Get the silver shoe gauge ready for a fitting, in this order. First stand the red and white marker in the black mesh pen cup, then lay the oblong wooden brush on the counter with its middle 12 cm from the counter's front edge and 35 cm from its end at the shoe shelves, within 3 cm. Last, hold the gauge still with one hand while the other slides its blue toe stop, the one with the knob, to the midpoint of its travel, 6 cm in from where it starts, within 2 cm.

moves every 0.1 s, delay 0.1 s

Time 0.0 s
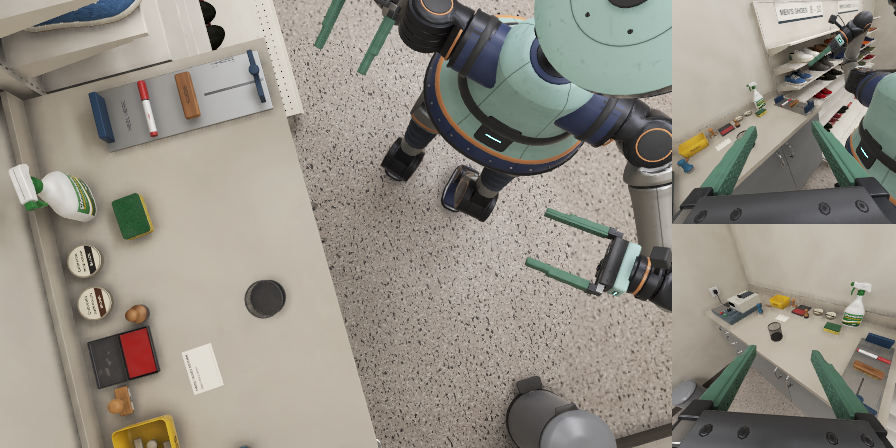C585 R509724341455544422421522558080e499748422 L588723265412526540544514589080e671772246

hold
R500502500 L500502500
R500507500e500508500 L500508500e500508500
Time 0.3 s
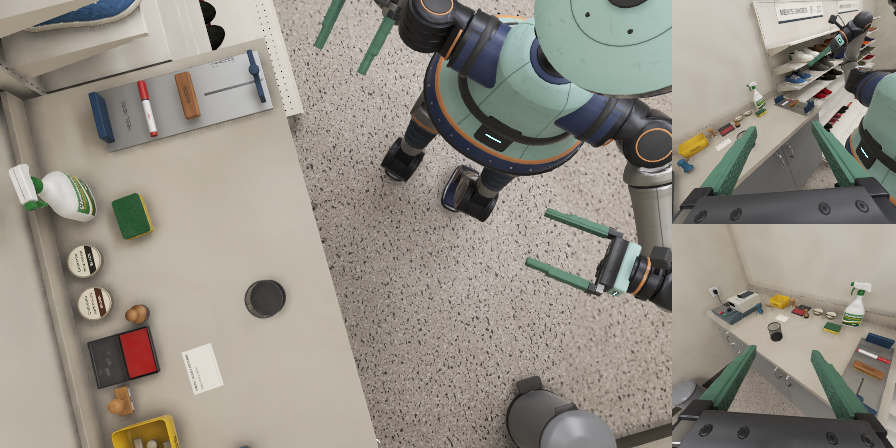C585 R509724341455544422421522558080e499748422 L588723265412526540544514589080e671772246

R500515500e499515499 L500515500e500515499
R500521500e499521499 L500521500e500521499
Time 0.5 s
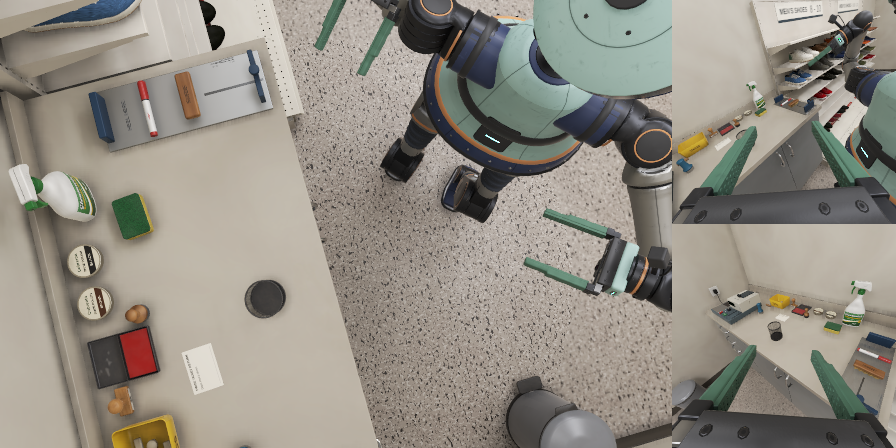C585 R509727341455544422421522557080e499750423 L588726265412526540544514589080e671774246

R500526500e502526502 L500525500e500525501
R500528500e506529505 L500527500e502526503
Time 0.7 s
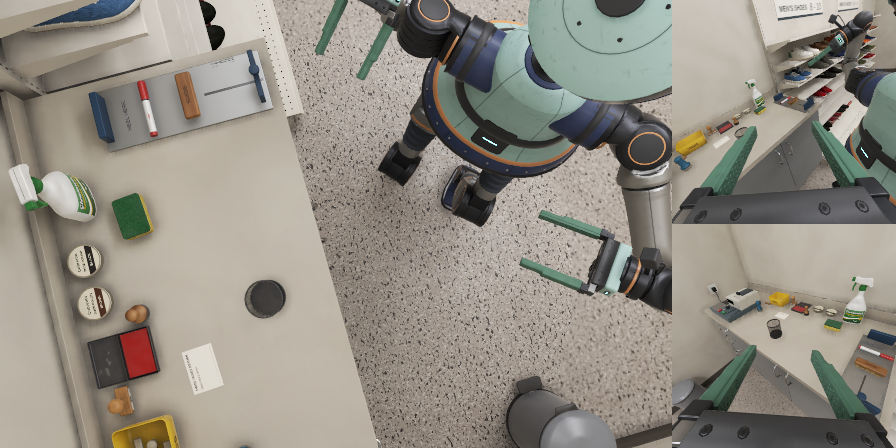C585 R509733341455544422421522558080e500758423 L588732265412526540544514589080e671781246

R500524500e504525503 L500524500e501523501
R500521500e500521500 L500522500e500522500
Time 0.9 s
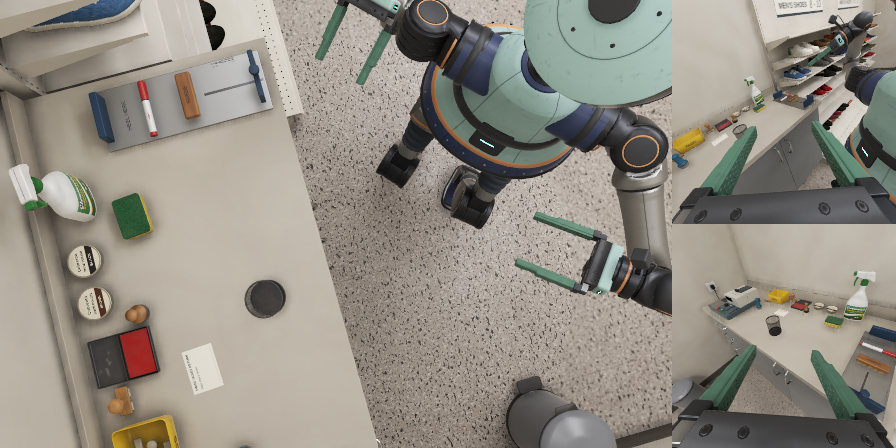C585 R509738341455544422421522558080e501761424 L588737265412525540544514589080e671784246

R499522500e499522499 L500522500e499522500
R500521500e500521500 L500521500e500521500
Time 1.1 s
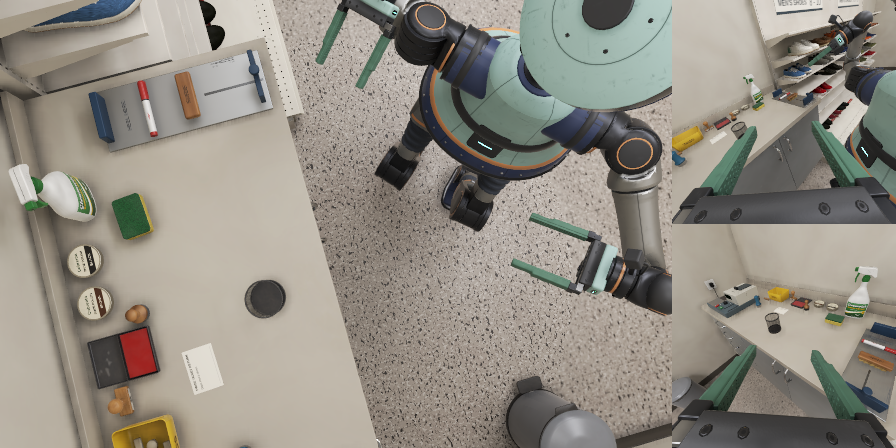C585 R509743341455544422421522558080e501766424 L588742265412525540544514589080e671789247

R500520500e500520500 L500520500e500520500
R500520500e500520500 L500520500e500520500
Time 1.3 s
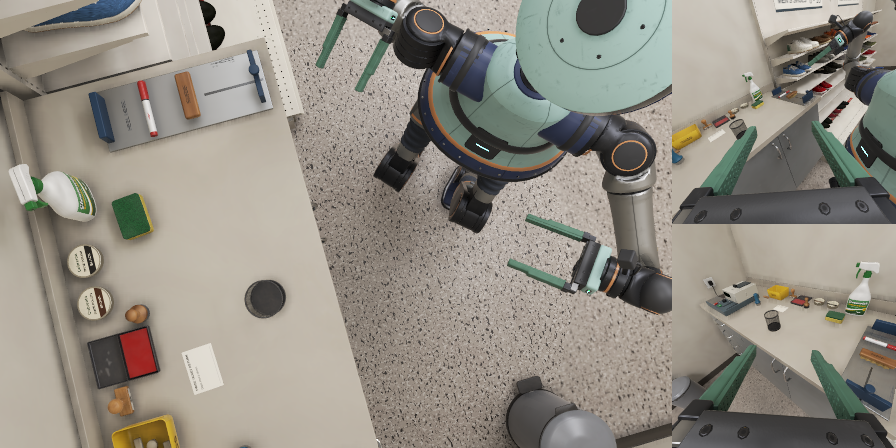C585 R509747341455544422421522558080e501770424 L588746265412525540544514589080e671794247

R500518500e498518498 L500518500e499518499
R500513500e493513494 L500513500e498514497
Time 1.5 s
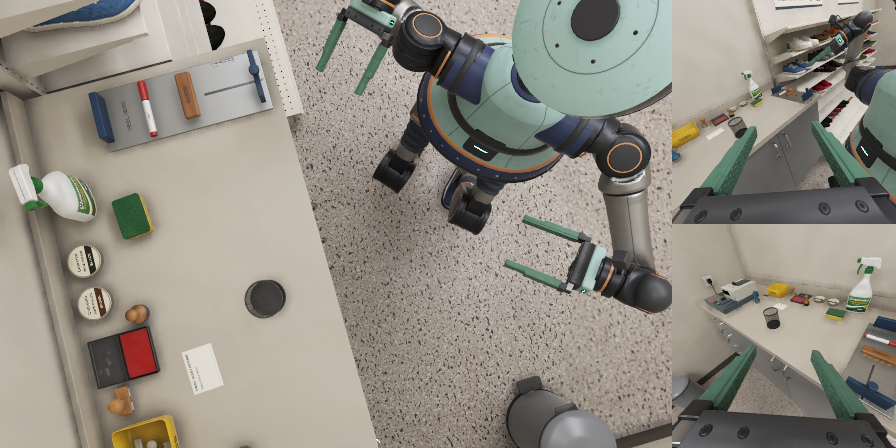C585 R509753341455544422421522558080e500777424 L588751265412525540544514589080e671800246

R500506500e495505495
Re498501498
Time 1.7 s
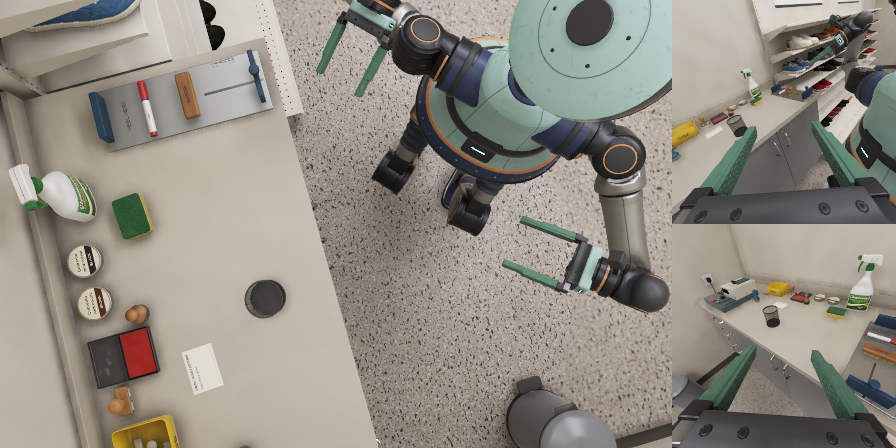C585 R509754341455544422421522557080e499778423 L588753265412526540544514589080e671802246

hold
hold
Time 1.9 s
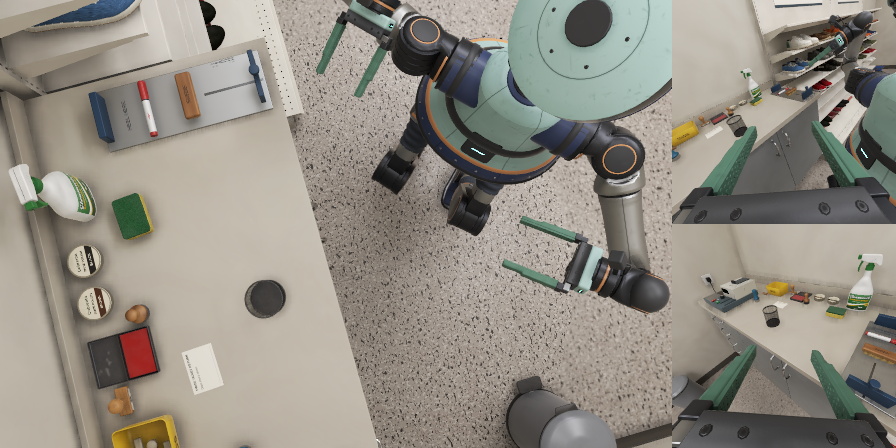C585 R509754341455544422421522558080e499778422 L588753265412526540544514589080e671802246

hold
R487505499500501500500
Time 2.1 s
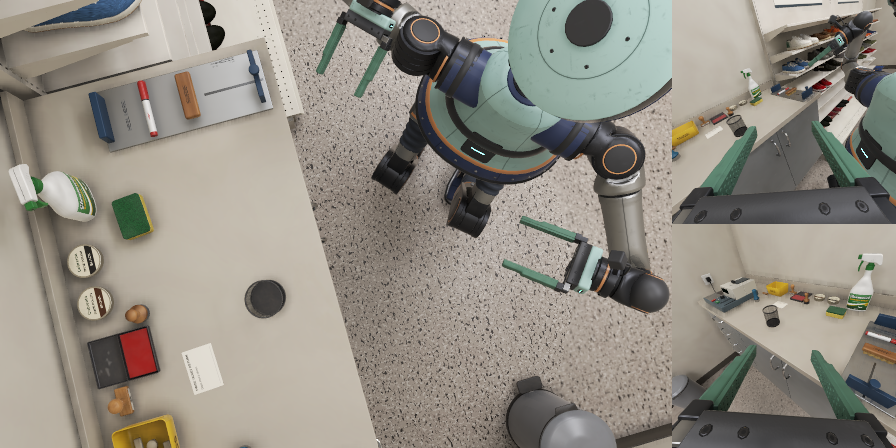C585 R509754341455544422421522558080e499778422 L588753265412525540544514589080e671802246

R473509498501502499500
R461509498501506497500
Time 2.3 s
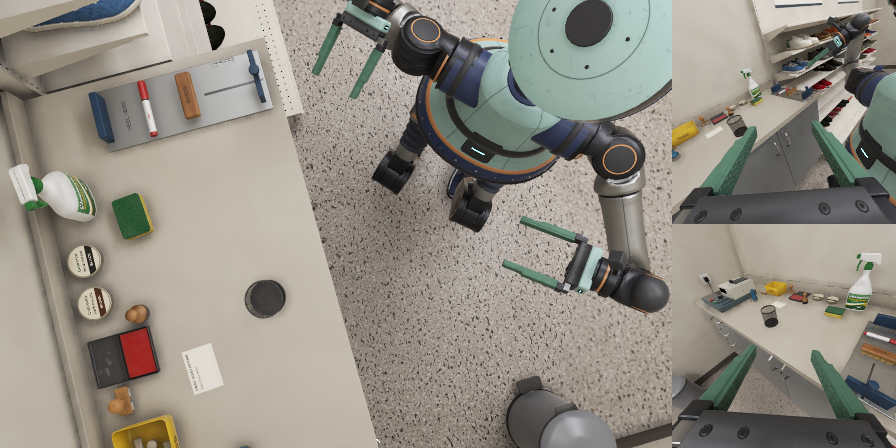C585 R505755341455545423422522558080e501780424 L588753265412525540544514589080e671802246

R453506497502510496497
R451502498503514495500
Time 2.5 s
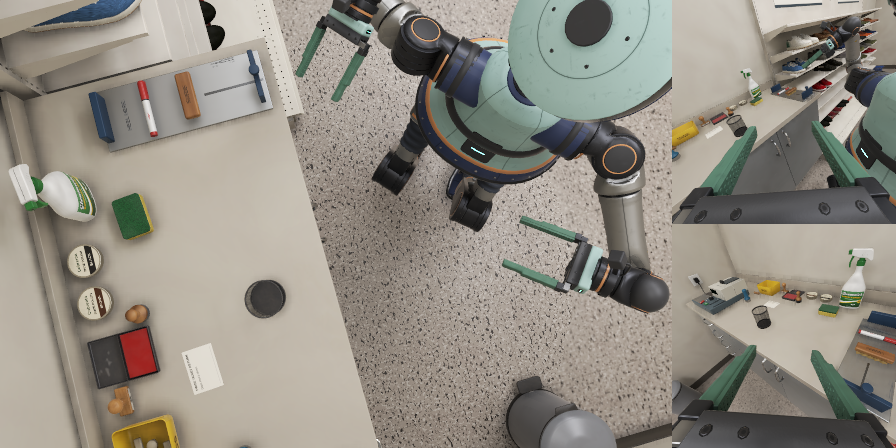C585 R496757340452547426426524563080e504783427 L588753265412526540544514589080e671802246

R452499499503516494497e486484489
R454497499503517494500
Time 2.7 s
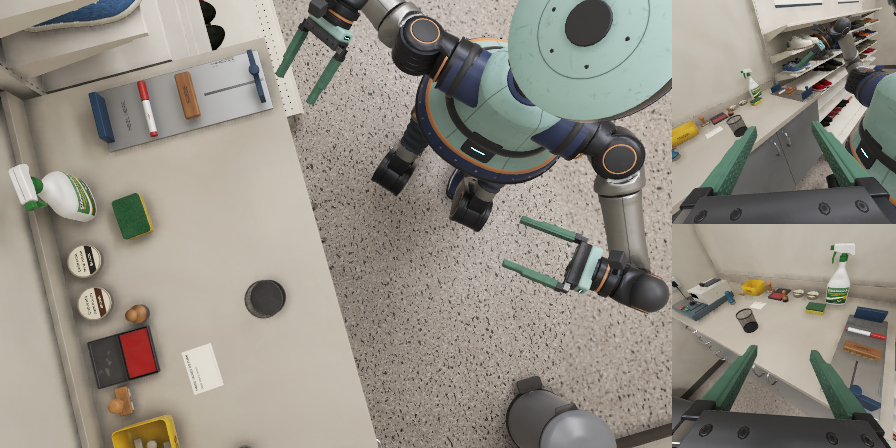C585 R485757340447551432434525571074e504780427 L588753265412526540544514589080e671802246

R455496498503517494497
R455496498503517494500
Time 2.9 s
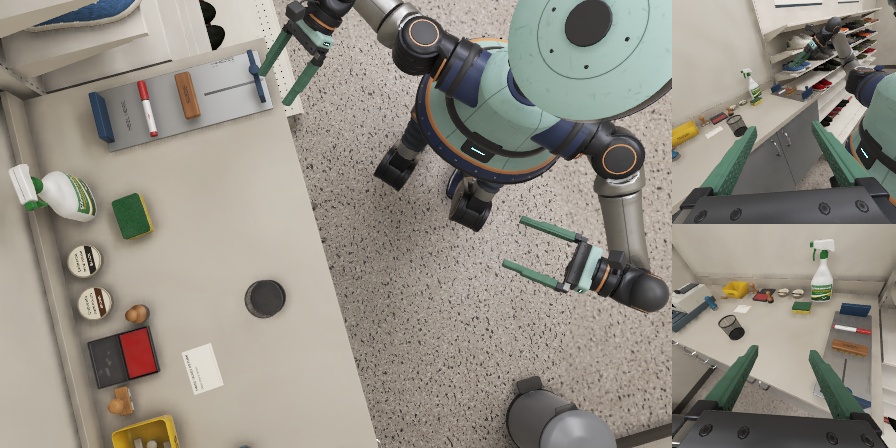C585 R473756340441556442447527581071e497775421 L588753265412526540544514589080e671802246

R455496499503518494497
R455498499503518494500
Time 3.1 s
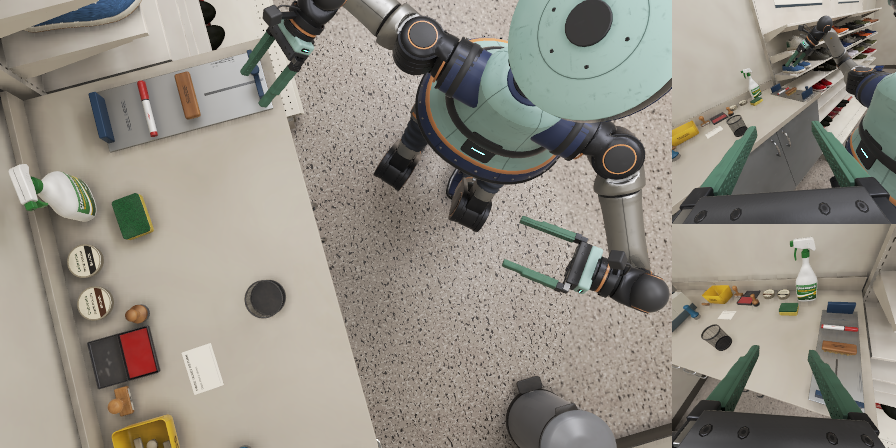C585 R465755340438560449456527586068e495774417 L588753265412526540544514589080e671802246

R456500499503517494497
R461503499503516494500
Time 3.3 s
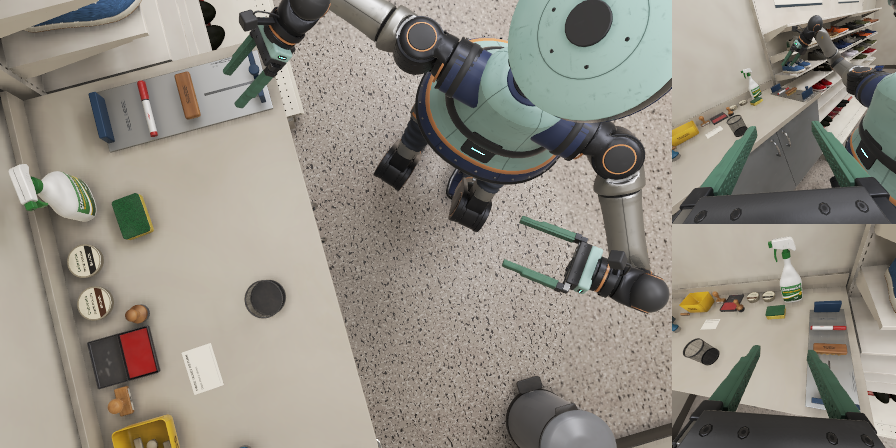C585 R455755340435564459468527591065e489773410 L588753265412526540544514589080e671802246

R465505499503514495500e487501471
R466507499503514496500e492497479
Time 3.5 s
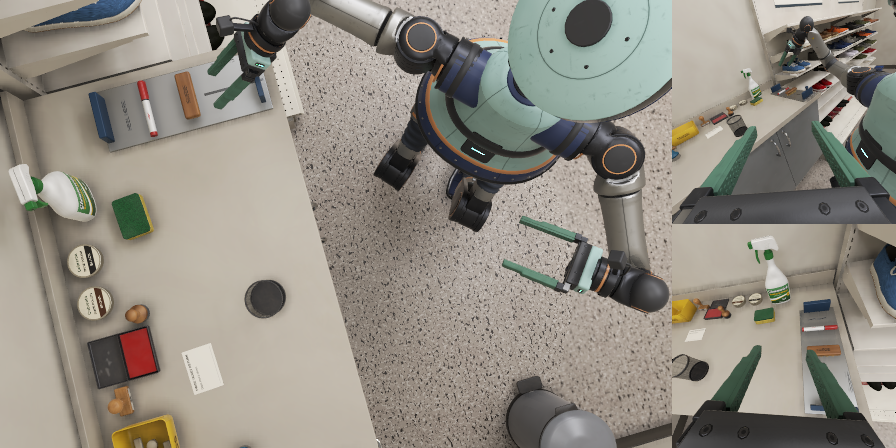C585 R447756339434568467480526594065e484773402 L588753265412526540544514589080e671802246

R463510500503516495500e494495481
R461515500503517494497e495494481
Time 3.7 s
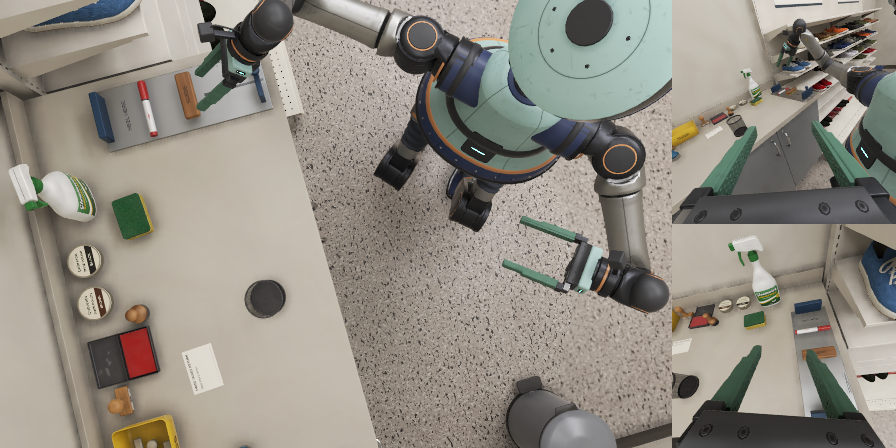C585 R439757339434571476491525596065e482773397 L588753265412525540544514589080e671802246

R462519500504517494500
R464522500504517494500 L500500500
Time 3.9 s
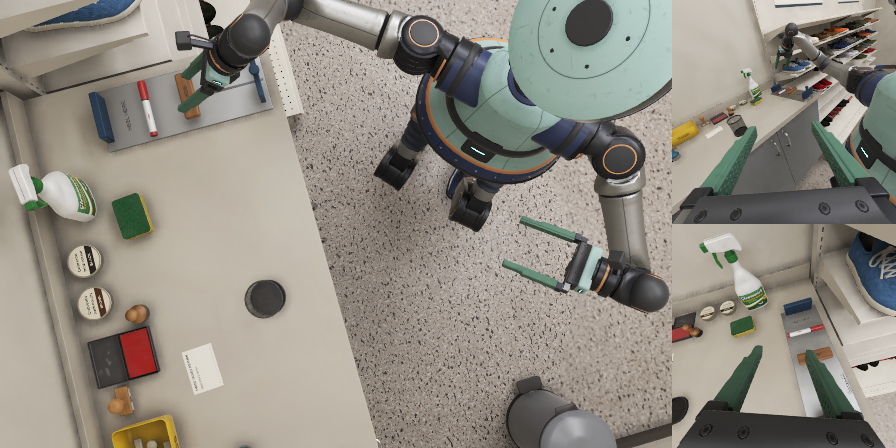C585 R431761340436575486505523597062e481771393 L588753265412526539544514589080e671802246

R466526499503517494500
R468529500503517495500
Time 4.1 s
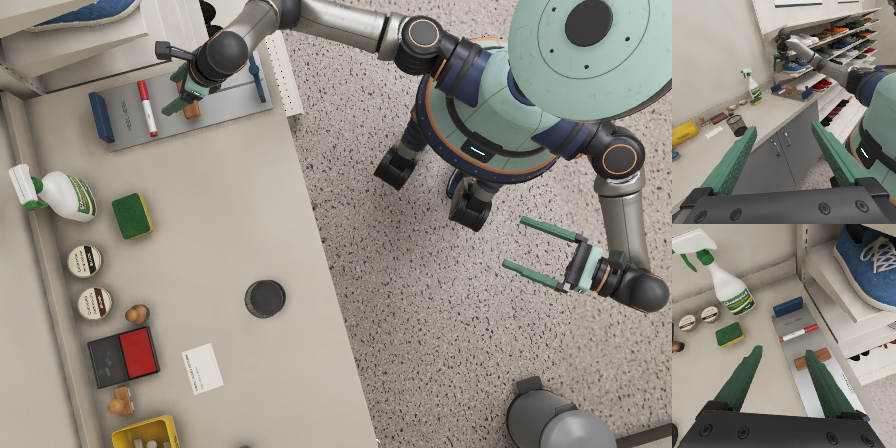C585 R423766340439579496518519596062e480771388 L588753265412526540544514589080e671802246

R471532500503516494500
R473534500503516494500
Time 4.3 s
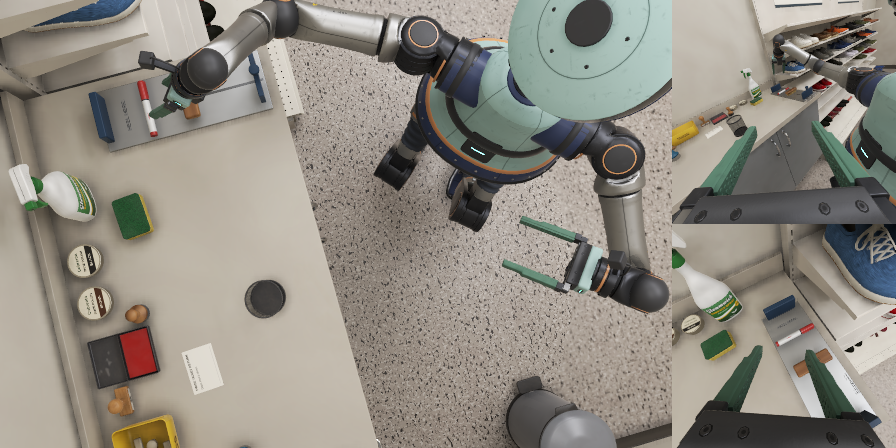C585 R416773340443582505531516594062e479771383 L588753265412526540544514589080e671802246

R475535500504517494500
R477537500504517494500
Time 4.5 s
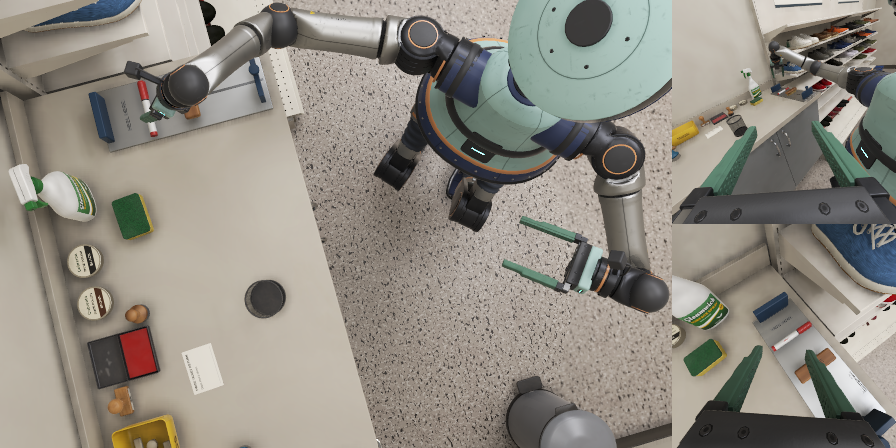C585 R410780340448584514543512589062e478771378 L588753265412526540544514589080e671802246

R480540500503516494500e500498472
R482542500503515495500
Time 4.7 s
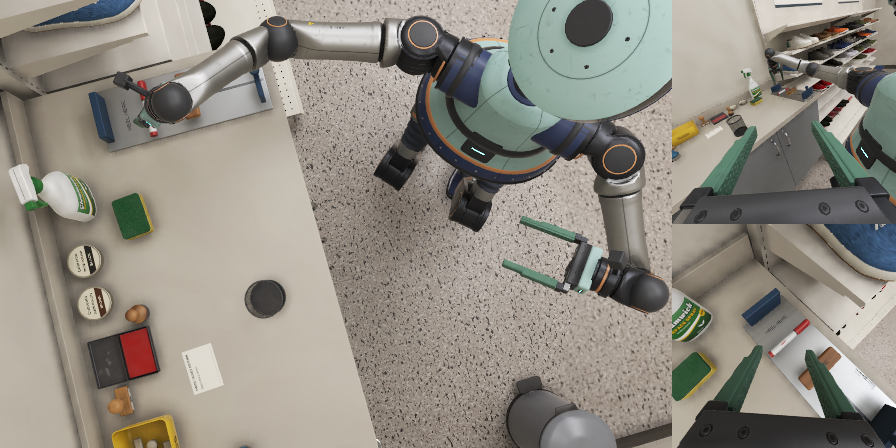C585 R404791340457587525557505582062e477771368 L588753265412526540544514589080e671802246

R484543500502512496500
R488542499501508497500
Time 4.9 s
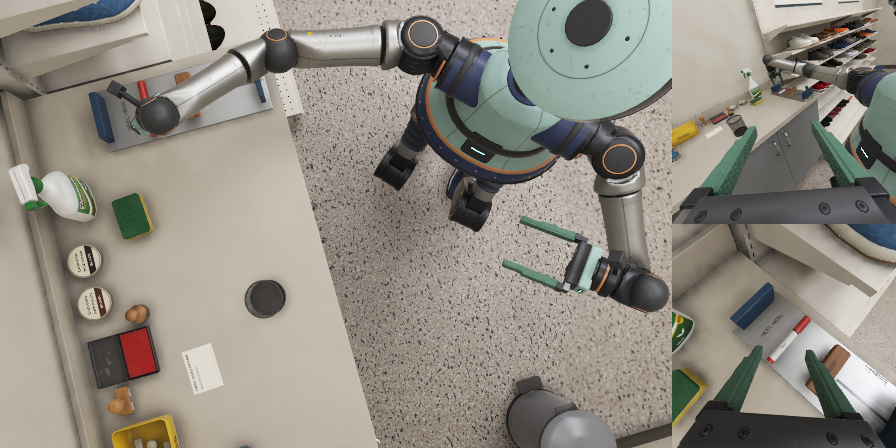C585 R402798340462588529564502577062e478771364 L588753265412526540544514589080e671802246

R493534500501504499500
R497522499
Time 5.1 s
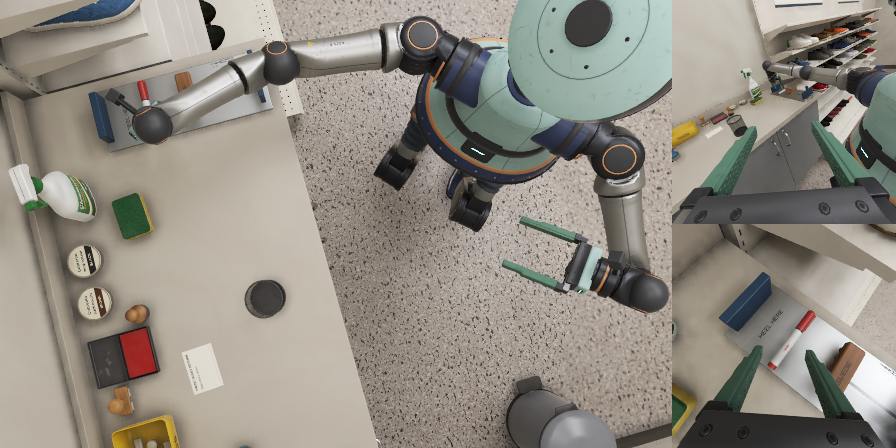C585 R399807340465588532568500573062e478772358 L588753265412526540544514589080e671802246

R499510499500501500500
hold
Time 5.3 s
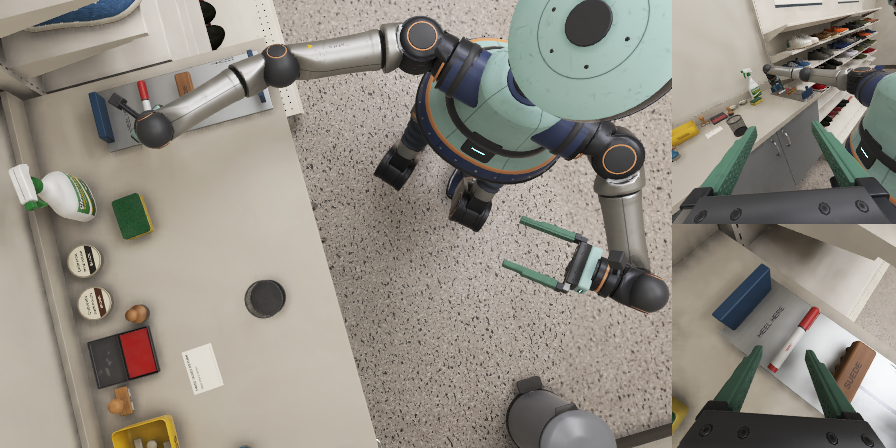C585 R399811340465588533568500573062e478774358 L588753265412526540544514589080e671802246

hold
hold
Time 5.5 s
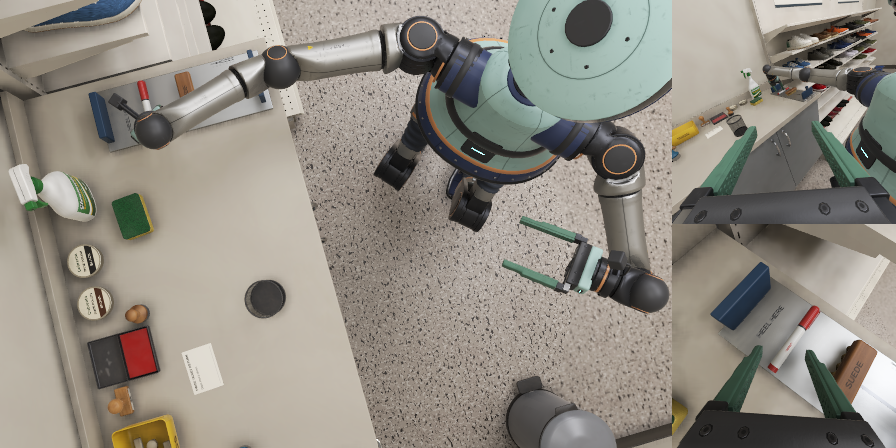C585 R399811340466588533569500573062e478774357 L588753265412526540544514589080e671802246

R500501500
R499503500
R499505500
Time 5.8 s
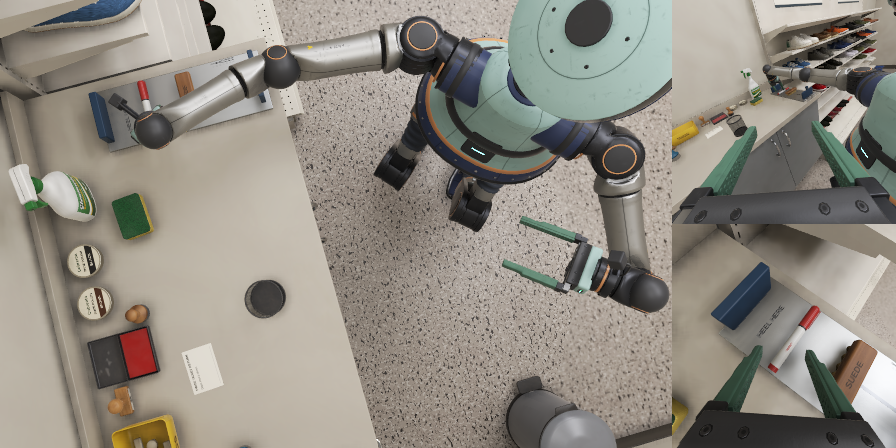C585 R399811340466588533569500573062e478774357 L588753265412526540544514589080e671802246

R499506499
R499506500
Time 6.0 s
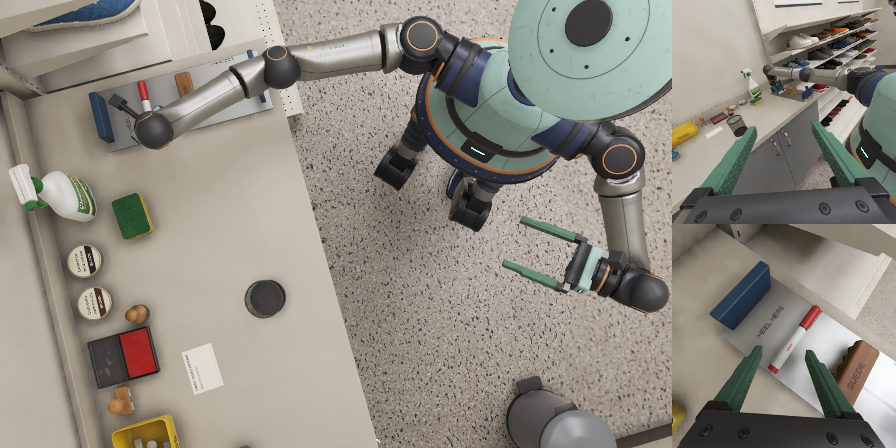C585 R399812340466588533569500573062e478775357 L588753265412526540544514589080e671802246

R500505500
R500505500
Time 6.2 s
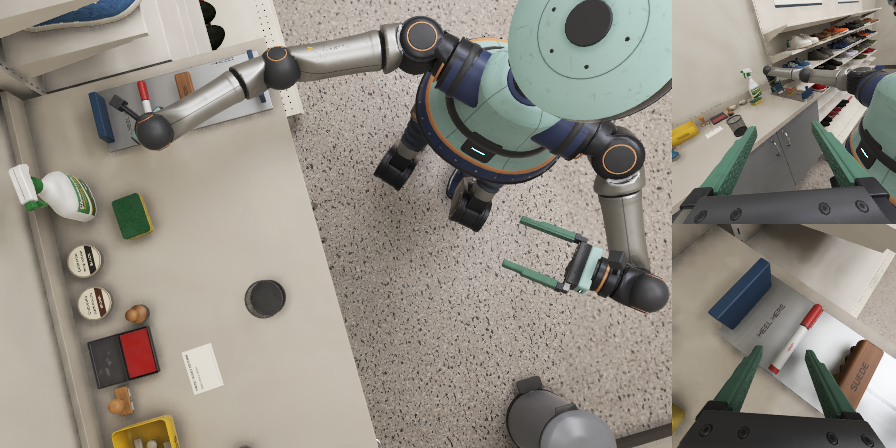C585 R398813340466588533569500573062e478775357 L588753265412526540544514589080e671802246

R500505500
R500505500
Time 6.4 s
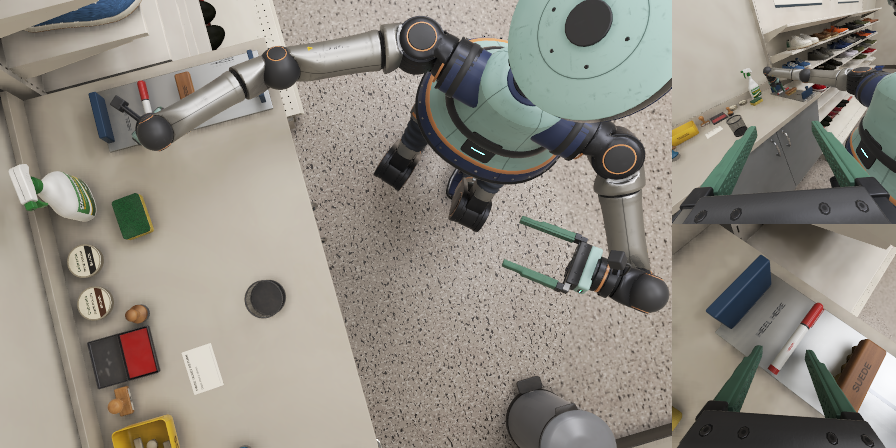C585 R398814340466588533569500573062e478776357 L588753265412526540544514589080e671802246

R500506500
R500506500
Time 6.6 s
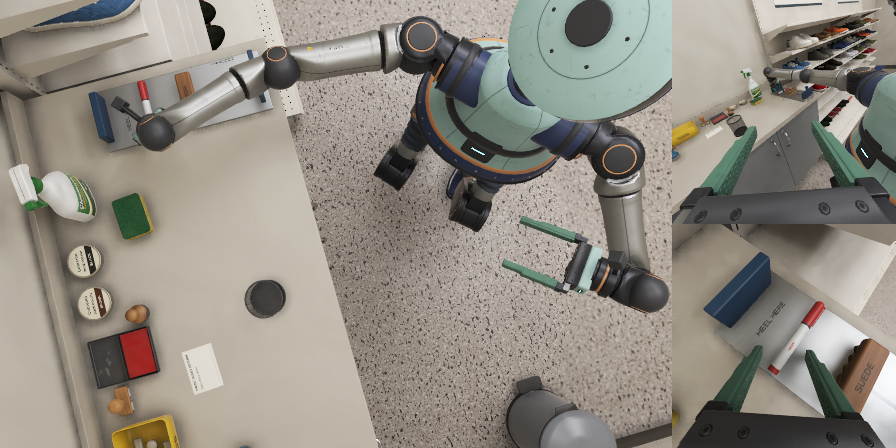C585 R398815340466588533569500573062e478776357 L588753265412526540544514589080e671802246

R500505500
R500505500
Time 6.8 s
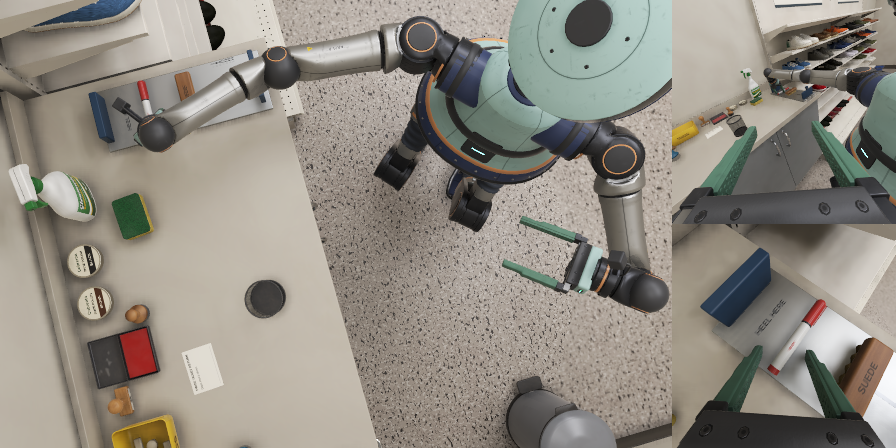C585 R398817340466588533569500573062e478777358 L588753265412526540544514589080e671802246

R500500500
hold
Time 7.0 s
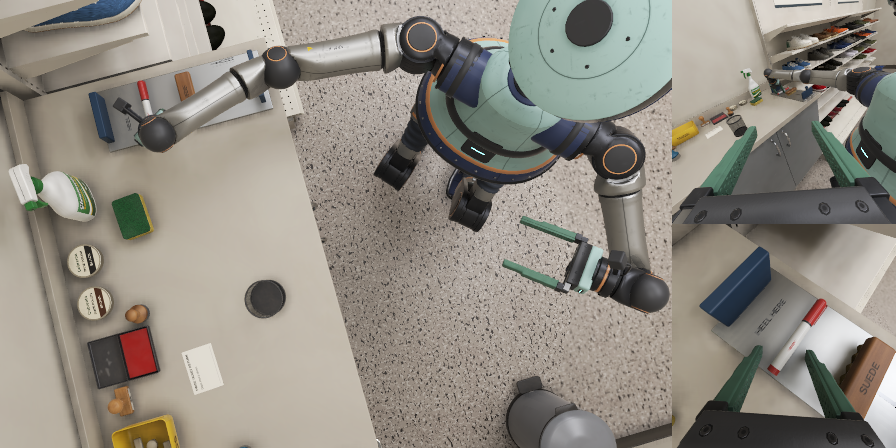C585 R398817340465588532569500573062e478777358 L588753265412525540544514589080e671802246

hold
hold
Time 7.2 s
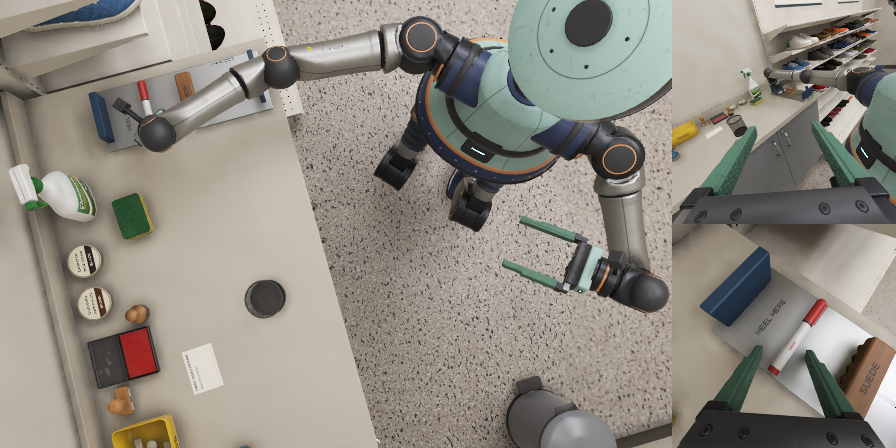C585 R398817340466588533569500573062e478777358 L588753265412526540544514589080e671802246

hold
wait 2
R500500500500499500460
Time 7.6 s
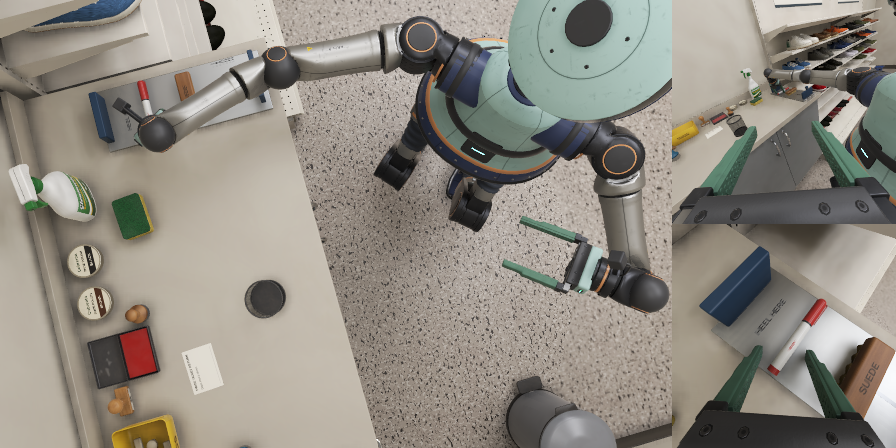C585 R398817340466588533569500573062e478777358 L588753265412526540544514589080e671802246

R500500500500499500460
R500500501500500500460
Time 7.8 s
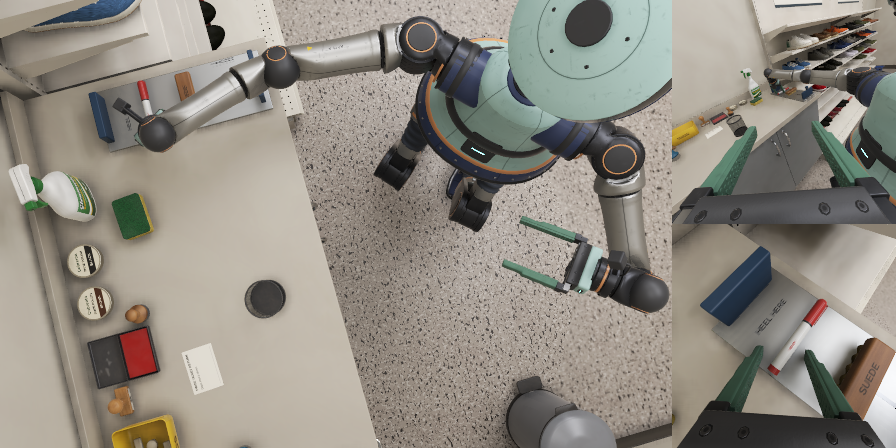C585 R398817340465588532568500573055e478777358 L588753265412526540544514589080e671802246

R500500500500500500460
R500500500500500500460
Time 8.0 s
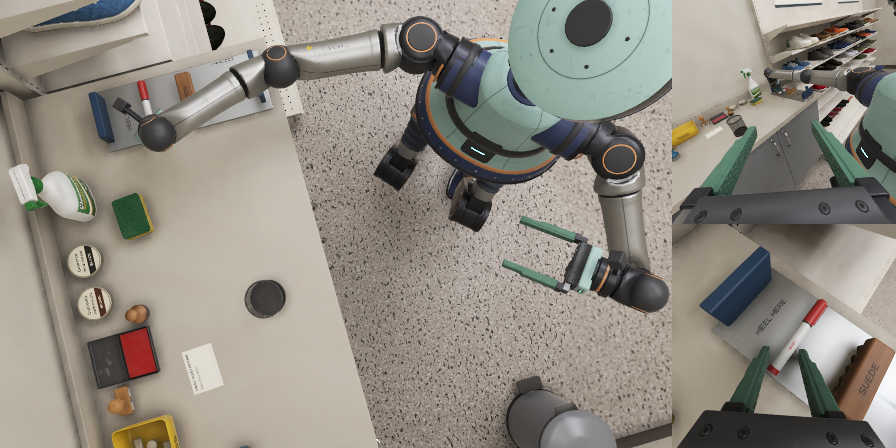C585 R398817340466588532568500573037e478777358 L588753265412526540544514589080e671802246

R500500500500500500467
hold
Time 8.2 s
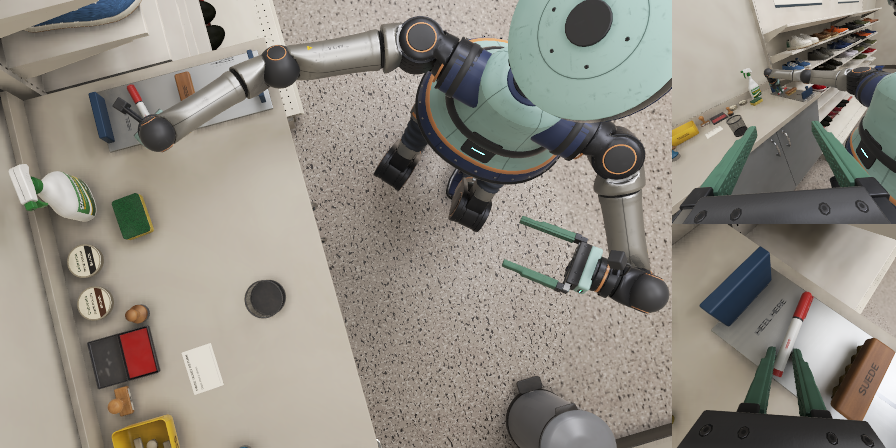C585 R398817340465588532568500573020e478777358 L588753265412526540544514589080e671802246

hold
hold
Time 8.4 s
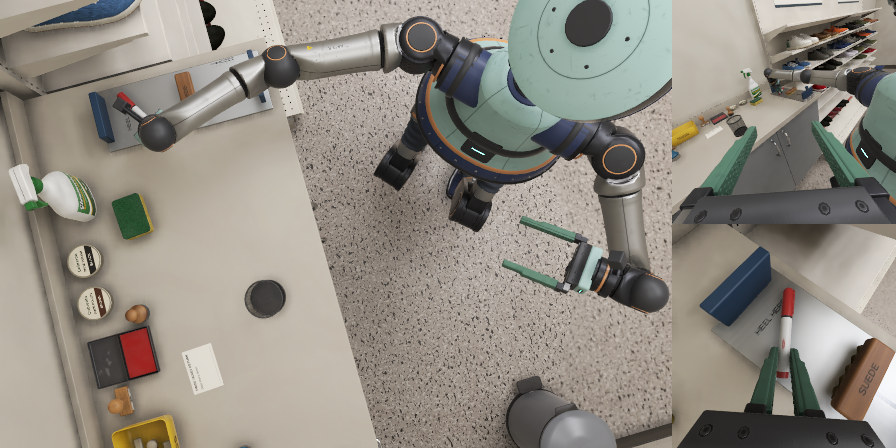C585 R398817340466588532568500573016e478777358 L588753265412526540544514589080e671802246

hold
R503487497499501499500
R508473493498501499500
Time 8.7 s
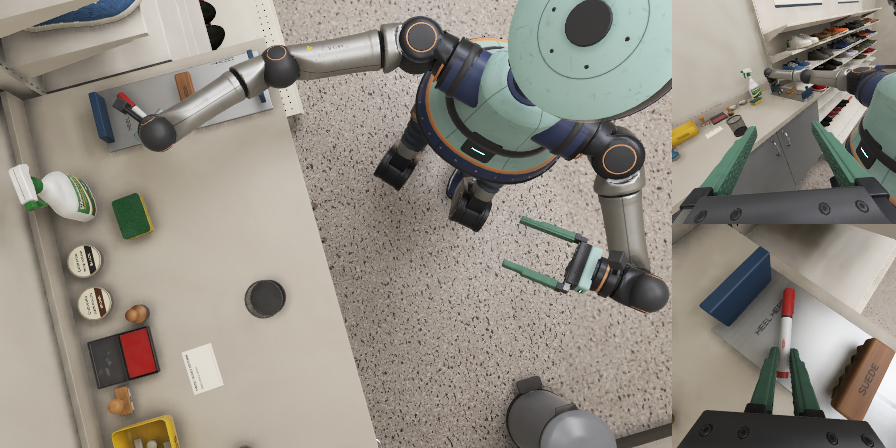C585 R399816340466588532568500573016e478777358 L588753265412526540544514589080e671802246

R517463486495503498500
R524461479491505496500
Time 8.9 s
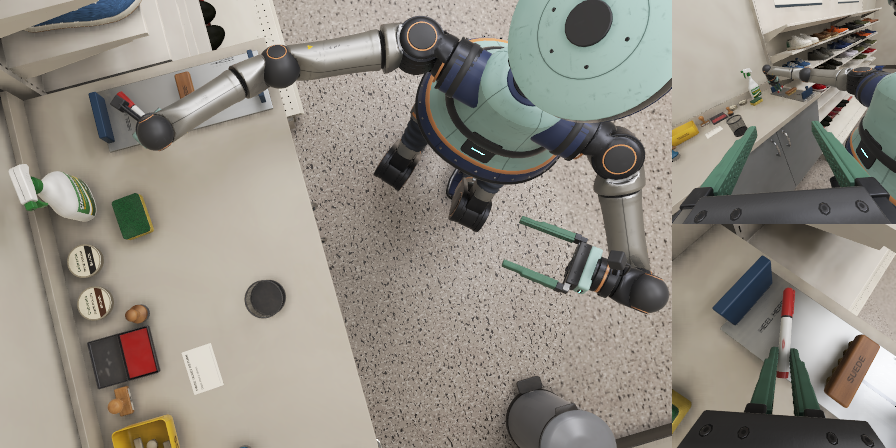C585 R402807337468590529570502572016e478773357 L588753265412526540544514589080e671802246

R529462473488506493500
R531465471486507492500
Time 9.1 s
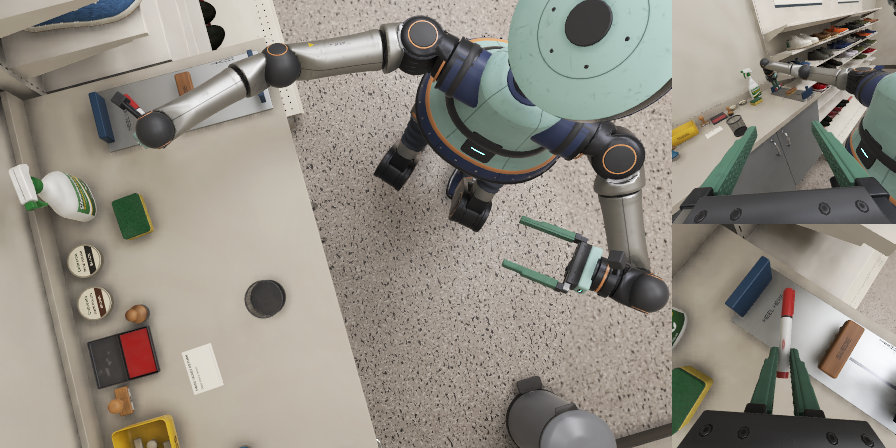C585 R407800332471593524572504569016e479771357 L588753265412526540544514589080e671802246

R533468469485507492500
R533470467485507492500
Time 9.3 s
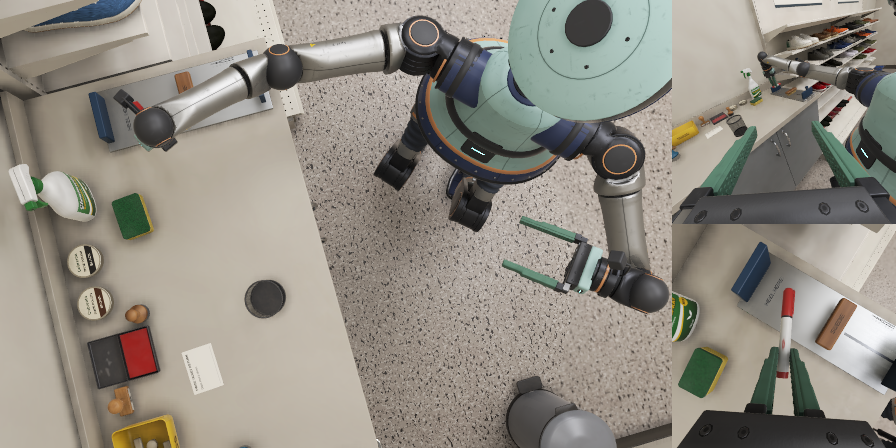C585 R416791324480597512577508564016e480764353 L588753265412526540544514589080e671802246

R533472465485507491500e507479494
R533474463484507491500e506478499
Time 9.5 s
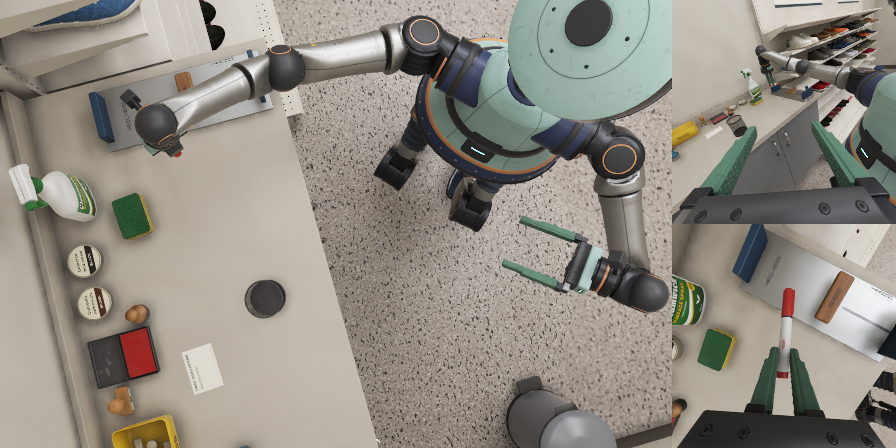C585 R421786318485599504579510560016e481762352 L588753265412526540544514589080e671802246

R533476462484508492500e504484500
R532478460484508492500e504491497
